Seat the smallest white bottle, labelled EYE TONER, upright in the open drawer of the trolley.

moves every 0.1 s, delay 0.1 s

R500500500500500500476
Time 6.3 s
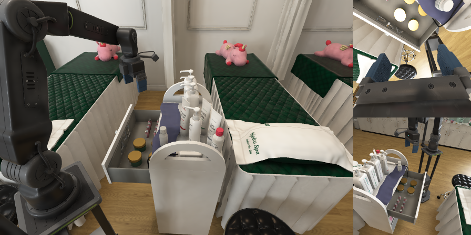C537 R455584417500600500566500425094

R504504498500497500500
R510510494500493500500
R517518490500489500500
R522522487500486500500
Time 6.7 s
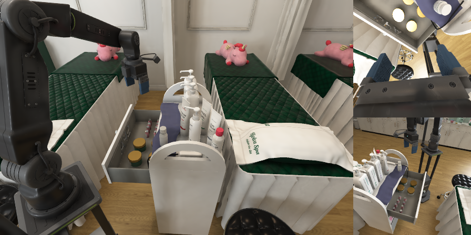C537 R458588414500600500573500432083

R524525485500484500500
R525526485500483500500
R525526485500483500500
R525526484500483500500
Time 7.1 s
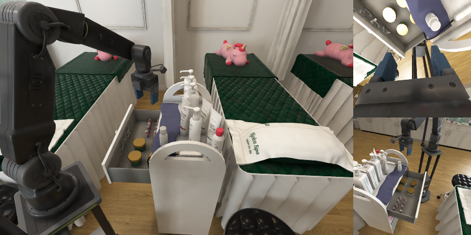C537 R468597409500600500586500449070

R524527485500483499500
R523528486500483499500
R521530488500483500500
R518531489500483500500
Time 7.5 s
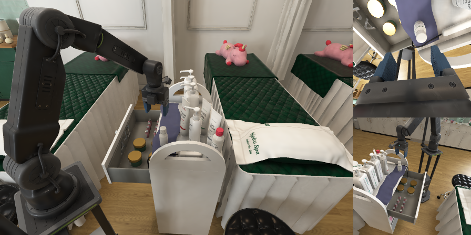C537 R478609402500600500596500472070

R512529492500486500500
R506524496500489499500
R503515499500493499500
R501506500
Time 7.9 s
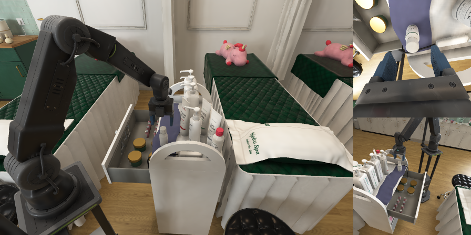C537 R482621399500600500600500491070

hold
hold
R500507500
R499515499
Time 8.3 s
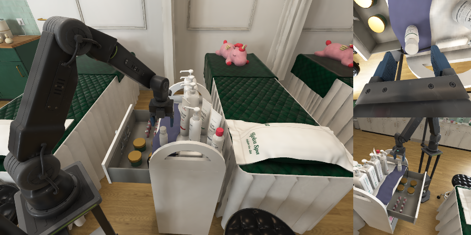C537 R482622400500600501600500492070

R499521499499500501500
R499523500499500501478
R500519500
R499513499
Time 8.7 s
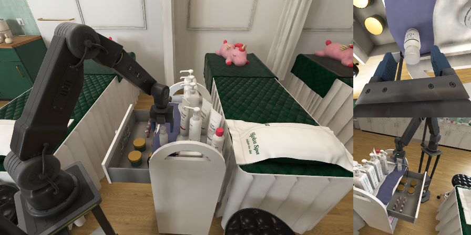C537 R482630399499600499600501492070

R500507499
R500502500
hold
R500500500500500500470
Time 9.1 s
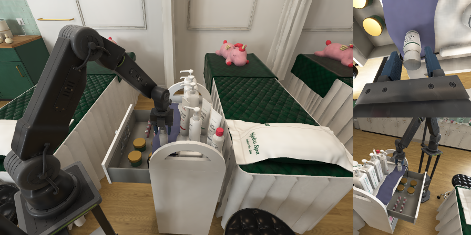C537 R482633399499600500600501492048

R500500500
hold
hold
R500499500
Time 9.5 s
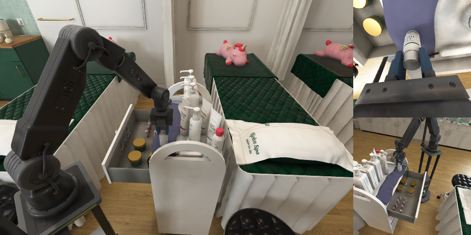C537 R482633399499600500600501492029

R500493500
R500487500
R500483501
R500484500
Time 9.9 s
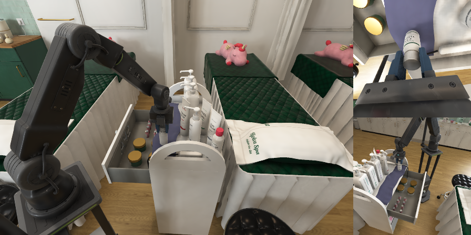C537 R482628399499600500600501492029

R500490500
hold
hold
R494500508
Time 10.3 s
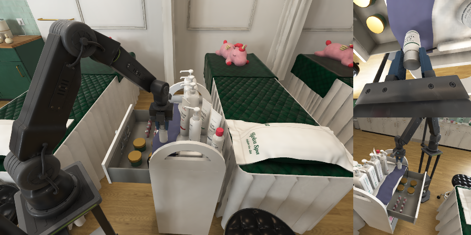C537 R482626399499600500600501492029

R486499516
R479499525
R474500531
R469500536
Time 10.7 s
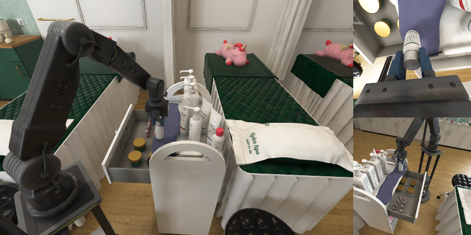C537 R474626409500600499600500492029

R466500539501501500500
R465500541
R465500541
R465500541
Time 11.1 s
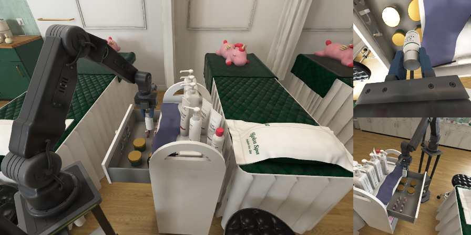C537 R459626426500600500600500491029

R465502541
R466507540
R467514538
R472524533
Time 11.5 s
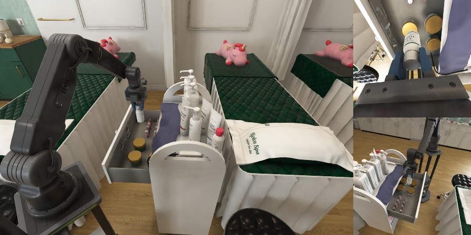C537 R445629444500600500600500491029

R478535527
R487545516501500500500
R495551506
R500553501
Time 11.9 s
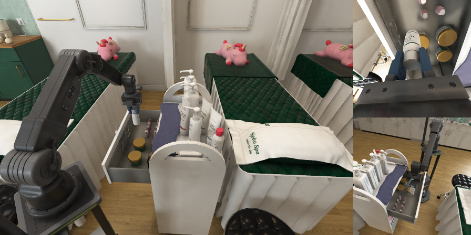C537 R439644451500600500600500491029

R501552500
R501547500
R500540499
R500530500
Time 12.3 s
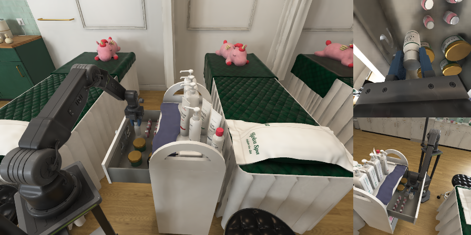C537 R439667451500600500600500491029

R500521500
R500512500
R500506500
R500503500
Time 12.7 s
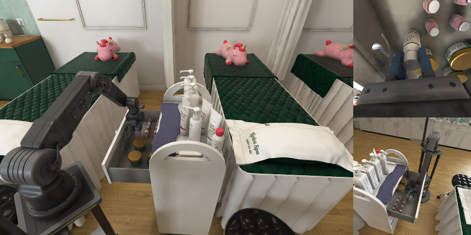C537 R439674451500600500600500491029

R500502500
hold
hold
R500500500
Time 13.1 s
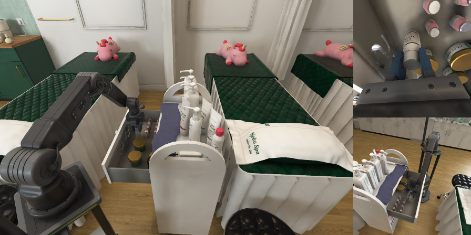C537 R439674451500600500600500491029

hold
hold
hold
R500500500500500500523
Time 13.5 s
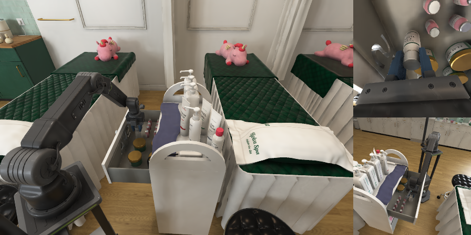C537 R439674451500600500600500491029

hold
hold
hold
hold
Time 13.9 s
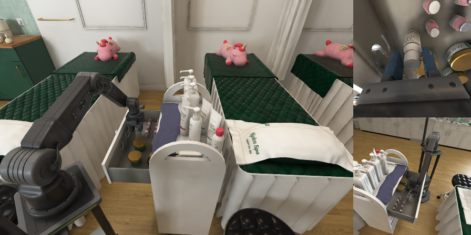C537 R439674451500600500600500491044

hold
R500497500
R500489500
R500477500
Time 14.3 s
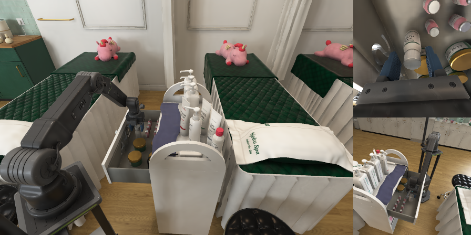C537 R439672451500600500600500491052

R500463500
R500454499500500500540
R500450500500500500540
R500452500500500500540
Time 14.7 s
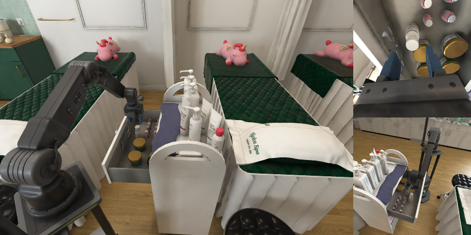C537 R439657451500600501600500491052

R500461500500500500540
R500474499499500500540
R500488500
hold
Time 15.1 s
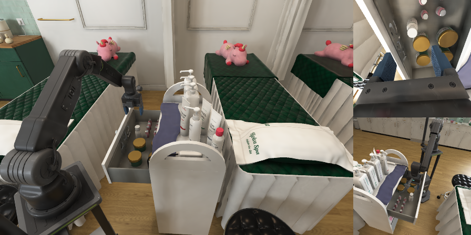C537 R439642451500600500600500491081

R500500500
hold
hold
hold
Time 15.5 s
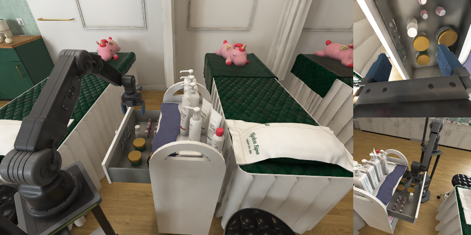C537 R439642451500600500600500491094

hold
hold
hold
hold
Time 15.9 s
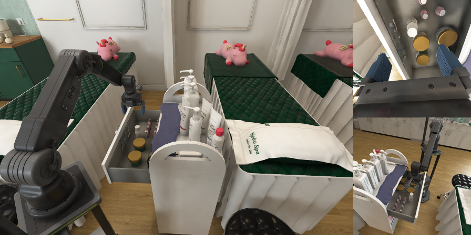C537 R439642451500600500600500491094

hold
hold
hold
hold
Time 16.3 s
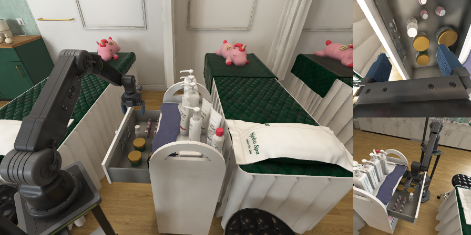C537 R439642451500600500600500491094

hold
hold
hold
hold
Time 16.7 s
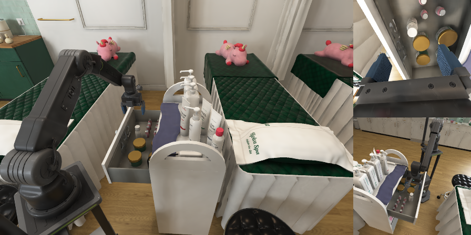C537 R439642451500600500600500491094

done
